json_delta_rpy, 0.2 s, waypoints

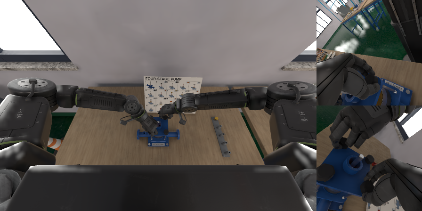R 398 -42 1028, -1 -2 -100, 30 95 -2, 20, tips 7 23 104, 20 55 105, 5 56 104, -8 33 51, -17 33 46. L 314 45 1027, 1 1 -100, 56 83 1, 19, tips 17 -25 104, 21 -56 105, 5 -57 106, -8 -34 51, -18 -33 46. Base. Head 0 57. Camera 125 0 1589, 54 0 -84, 0 -100 0

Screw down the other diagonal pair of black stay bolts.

{"right": {"position": {"x": 1.3, "y": 0.6, "z": 1.5}, "rotation": {"roll": 0.8, "pitch": -1.0, "yaw": -33.7}, "grip": 0.08, "thumb": {"thumb_x": 9.8, "thumb_y": 10.5, "thumb_z": -2.4}, "index": {"index_x": -1.0, "index_y": -5.3, "index_z": -1.4}, "middle": {"middle_x": 0.2, "middle_y": -3.2, "middle_z": -1.0}, "ring": {"ring_x": 0.0, "ring_y": 0.0, "ring_z": -2.0}, "little": {"little_x": 0.1, "little_y": 0.0, "little_z": -0.9}}, "left": {"position": {"x": 1.5, "y": -2.5, "z": 2.5}, "rotation": {"roll": -0.2, "pitch": 0.0, "yaw": -32.9}, "grip": 0.07, "thumb": {"thumb_x": -7.0, "thumb_y": -6.9, "thumb_z": -2.0}, "index": {"index_x": -1.5, "index_y": 5.5, "index_z": -1.0}, "middle": {"middle_x": 0.0, "middle_y": 7.5, "middle_z": -2.0}, "ring": {"ring_x": 0.0, "ring_y": 0.0, "ring_z": -2.0}, "little": {"little_x": 0.2, "little_y": 0.1, "little_z": -1.0}}}
